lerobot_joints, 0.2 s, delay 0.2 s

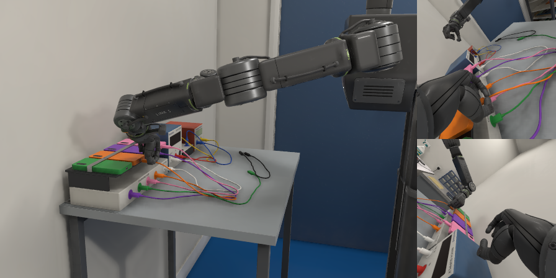R joints 64 35 -66 58 142 -49 -92, 665 -122 1029, 33 54 -77, 17 77 61, 7, tips 15 26 90, 15 53 92, 6 36 62, -9 34 55, -18 33 50. L joints 75 28 -94 38 136 -69 -89, 619 191 918, -3 -11 -99, -10 99 -11, 0, tips 14 -32 90, 16 -45 92, 6 -36 57, -8 -35 50, -18 -34 46. Torso joints 784. Base. Camera 178 1184 1255, 27 -93 -24, -96 -28 1
{"right_j1.pos": 64.3, "right_j2.pos": 35.4, "right_j3.pos": -65.7, "right_j4.pos": 58.4, "right_j5.pos": 142.2, "right_j6.pos": -48.6, "right_j7.pos": -92.2, "right_grip.pos": 8, "right_thumb_x.pos": 14.7, "right_thumb_y.pos": 25.6, "right_thumb_z.pos": 90.4, "right_index_x.pos": 14.7, "right_index_y.pos": 53.0, "right_index_z.pos": 91.8, "right_middle_x.pos": 5.6, "right_middle_y.pos": 36.4, "right_middle_z.pos": 62.3, "right_ring_x.pos": -8.5, "right_ring_y.pos": 34.1, "right_ring_z.pos": 55.2, "right_little_x.pos": -18.3, "right_little_y.pos": 33.2, "right_little_z.pos": 49.6, "left_j1.pos": 75.0, "left_j2.pos": 27.9, "left_j3.pos": -93.5, "left_j4.pos": 37.6, "left_j5.pos": 136.0, "left_j6.pos": -69.0, "left_j7.pos": -89.3, "left_grip.pos": 0, "left_thumb_x.pos": 14.5, "left_thumb_y.pos": -32.0, "left_thumb_z.pos": 90.2, "left_index_x.pos": 16.3, "left_index_y.pos": -44.8, "left_index_z.pos": 92.1, "left_middle_x.pos": 5.7, "left_middle_y.pos": -36.5, "left_middle_z.pos": 56.5, "left_ring_x.pos": -8.4, "left_ring_y.pos": -34.8, "left_ring_z.pos": 50.5, "left_little_x.pos": -17.8, "left_little_y.pos": -34.1, "left_little_z.pos": 45.6, "t1.pos": 784.5, "forward.pos": 0.0, "left.pos": 0.0, "turn_left.pos": 0.0}

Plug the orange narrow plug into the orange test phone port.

{"right_j1.pos": 64.3, "right_j2.pos": 35.3, "right_j3.pos": -65.7, "right_j4.pos": 58.2, "right_j5.pos": 142.2, "right_j6.pos": -48.7, "right_j7.pos": -92.3, "right_grip.pos": 8, "right_thumb_x.pos": 14.4, "right_thumb_y.pos": 25.8, "right_thumb_z.pos": 90.9, "right_index_x.pos": 14.5, "right_index_y.pos": 53.6, "right_index_z.pos": 92.1, "right_middle_x.pos": 5.6, "right_middle_y.pos": 36.5, "right_middle_z.pos": 62.0, "right_ring_x.pos": -8.5, "right_ring_y.pos": 34.1, "right_ring_z.pos": 55.3, "right_little_x.pos": -18.2, "right_little_y.pos": 33.2, "right_little_z.pos": 49.3, "left_j1.pos": 75.1, "left_j2.pos": 26.1, "left_j3.pos": -93.3, "left_j4.pos": 34.2, "left_j5.pos": 135.7, "left_j6.pos": -69.8, "left_j7.pos": -90.8, "left_grip.pos": 0, "left_thumb_x.pos": 15.2, "left_thumb_y.pos": -35.0, "left_thumb_z.pos": 89.1, "left_index_x.pos": 16.7, "left_index_y.pos": -41.7, "left_index_z.pos": 90.1, "left_middle_x.pos": 5.7, "left_middle_y.pos": -37.0, "left_middle_z.pos": 56.1, "left_ring_x.pos": -8.5, "left_ring_y.pos": -34.8, "left_ring_z.pos": 50.5, "left_little_x.pos": -17.4, "left_little_y.pos": -34.2, "left_little_z.pos": 45.7, "t1.pos": 784.5, "forward.pos": 0.2, "left.pos": 0.0, "turn_left.pos": 0.0}
